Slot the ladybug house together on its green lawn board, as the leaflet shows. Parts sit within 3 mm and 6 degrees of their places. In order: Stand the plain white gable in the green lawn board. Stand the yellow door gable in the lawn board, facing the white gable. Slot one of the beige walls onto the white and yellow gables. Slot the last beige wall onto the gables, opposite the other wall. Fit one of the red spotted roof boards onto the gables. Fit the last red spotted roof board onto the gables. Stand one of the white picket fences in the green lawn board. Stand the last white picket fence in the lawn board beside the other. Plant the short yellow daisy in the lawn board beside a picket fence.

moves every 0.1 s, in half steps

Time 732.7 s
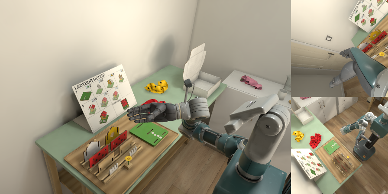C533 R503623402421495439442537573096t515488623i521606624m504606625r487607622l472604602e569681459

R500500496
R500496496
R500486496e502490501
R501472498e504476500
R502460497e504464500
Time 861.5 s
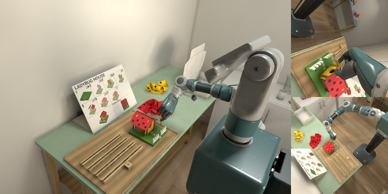C533 R537695493456589509478499402012t515529624i516566625m506545562r490542556l478542551e622634462

R505568538
R499562525
R498538511
hold
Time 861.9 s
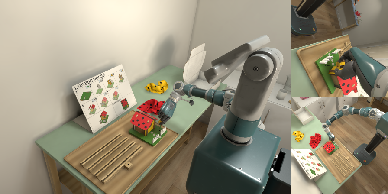C533 R537706498456589509478499402012t515529624i516566625m506545562r490542556l478542551e615641463

hold
hold
R500504496
R500510496
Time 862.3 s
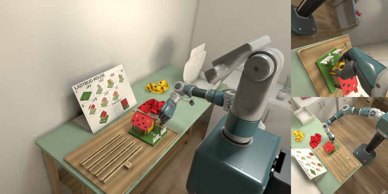C533 R537707497456589509478499402012t515529624i516566625m506545562r490542556l478542551e615641463

R500510496
R499502497t502511497i501490497r500501500
hold
hold
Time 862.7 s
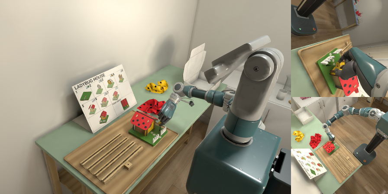C533 R537708497456590509478499402012t515529624i515566625m506545562r490543556l478542551e615642463

hold
R501500498
R501504498
R499506497
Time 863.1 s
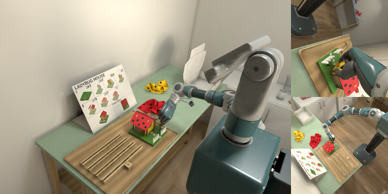C533 R537708498456589509478499402012t515529624i515566625m506545562r490543556l478542550e615642463

R499504497
hold
hold
R500498496
hold
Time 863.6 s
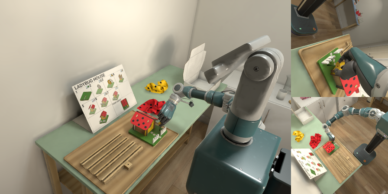C533 R537709497456589509478499402012t515529624i515566625m506545562r490543556l478542550e614643463

R499504497
R501508498
R499508497
R499506497
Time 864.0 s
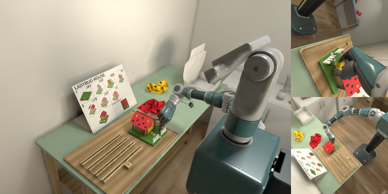C533 R537711498456589509478499402012t515529624i515566625m506545562r490543556l478542550e614643462

hold
R502500497t500508498i501492498
Rt500503500i500497500
Rt500499500i500501500
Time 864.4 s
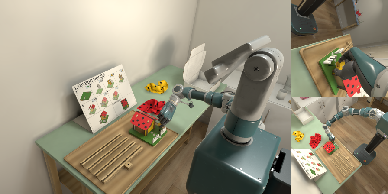C533 R537711498456589509478499402013t515528624i515567625m506545562r490543556l478542550e614644462

Rt500499500i500501500
Rt500498500i500502500
Rt500498500i500502500
Rt500494500i500505500m500499502r500499501l500499501
Rt500491500i500508500m500499505r500498504l501497503
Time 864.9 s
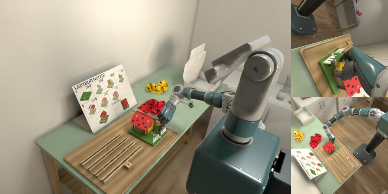C533 R537711498456589509478499402020t515523624i515571625m506545564r490542557l478541551e614644462

Rm500499506r500499503l500499504
Rm500500506r500499507l501498504
Rt500498500m500500506r500499505l501499505
Rm500500505r500499505
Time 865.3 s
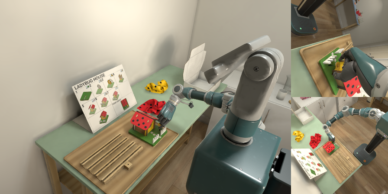C533 R537711498456589509478499402028t515517624i515577625m506544572r490540564l479539557e614644462

Rl500500503
Rm500500502r500500502
Rl500500501
Rl500500501
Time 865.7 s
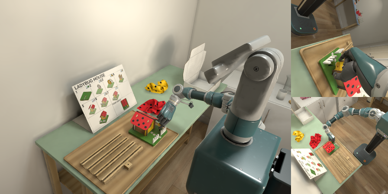C533 R537711498456589509478499402029t515517624i515577625m506544574r490540566l479539559e614644462

hold
hold
hold
R502496497
